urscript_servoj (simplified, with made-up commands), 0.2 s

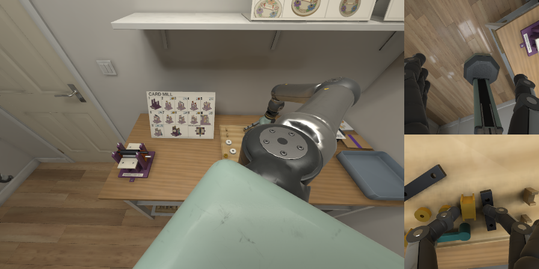R joints 84 108 -119 68 -57 15 24, 142 -786 38, 2 0 -100, 86 50 2, 34, tips 0 -27 145, 23 102 129, 0 25 146, -23 99 132. L joints 132 21 -130 83 -74 42 -126, 594 191 373, 0 0 -100, 0 -100 0, 126, tips 0 76 145, 23 -74 147, 0 -74 147, -23 -74 147. Torso joints 817. Base. Head -54 48. Camera 100 -66 702, 39 -54 -75, -81 -59 0
right: servoj([1.4729, 1.8795, -2.0773, 1.1878, -0.9931, 0.2576, 0.4163])
right: rq_move(186)
right: set_thumb([0.000, -0.027, 0.145])
right: set_index([0.023, 0.102, 0.129])
right: set_middle([0.000, 0.025, 0.146])
right: set_ring([-0.023, 0.099, 0.132])
left: servoj([2.3121, 0.3609, -2.2680, 1.4419, -1.2891, 0.7257, -2.2033])
left: rq_move(0)
left: set_thumb([0.000, 0.076, 0.145])
left: set_index([0.023, -0.074, 0.147])
left: set_middle([0.000, -0.074, 0.147])
left: set_ring([-0.023, -0.074, 0.147])
set_torso([0.817])
set_base([0.000, 0.000, 0.0000])
set_head([-0.9375, 0.8384])

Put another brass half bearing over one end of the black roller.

right: rq_move(204)
right: set_thumb([0.000, -0.022, 0.145])
right: set_index([0.023, 0.103, 0.129])
right: set_middle([0.000, 0.021, 0.146])
right: set_ring([-0.023, 0.102, 0.129])
set_base([0.000, 0.000, 0.0003])
